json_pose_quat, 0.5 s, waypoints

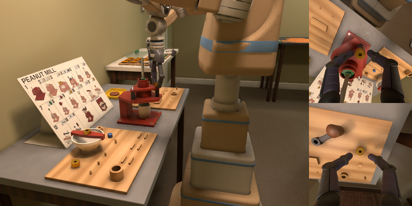R 409 -372 66, 0 0 -100, 10 -100 0, 38, tips 0 -28 146, 0 27 147. L 296 13 182, 0 0 -100, -56 83 0, 33, tips 0 25 146, 0 -24 146. Base. Camera 64 969 478, 23 -90 -37, -97 -24 -2
{"right": {"position": [0.409, -0.372, 0.066], "rotation": [0.000, 0.999, 0.048, -0.001], "gripper": 0.038, "thumb": [0.000, -0.028, 0.146], "index": [0.000, 0.027, 0.147]}, "left": {"position": [0.296, 0.013, 0.182], "rotation": [0.000, -0.295, 0.955, 0.000], "gripper": 0.033, "thumb": [0.000, 0.025, 0.146], "index": [0.000, -0.024, 0.146]}, "base": [0.000, 0.000, 0.000]}

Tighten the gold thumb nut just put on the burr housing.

{"right": {"position": [0.409, -0.371, 0.066], "gripper": 0.039}, "left": {"position": [0.296, 0.013, 0.181], "rotation": [-0.001, -0.480, 0.877, 0.001], "gripper": 0.032, "thumb": [0.000, 0.023, 0.146], "index": [0.000, -0.022, 0.146]}}
